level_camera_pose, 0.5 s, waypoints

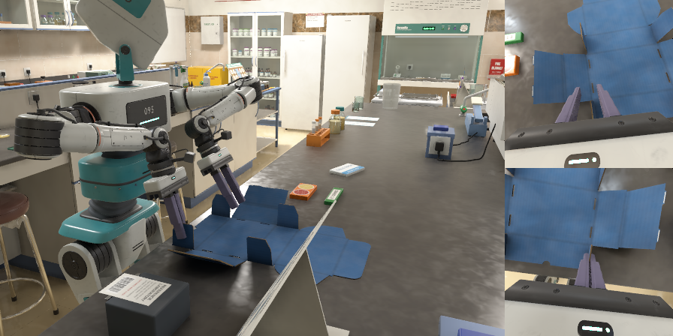R -186 501 1047, 25 96 -10, -38 0 -92, 2. L -46 488 1241, 46 86 -20, -38 0 -92, 40. Base. Camera 544, 0 29 96, 100 0 0
R454625512525596490462500408002 L488622560546586480462500408040 B500500500

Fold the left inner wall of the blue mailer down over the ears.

R457623510495600502462500407000
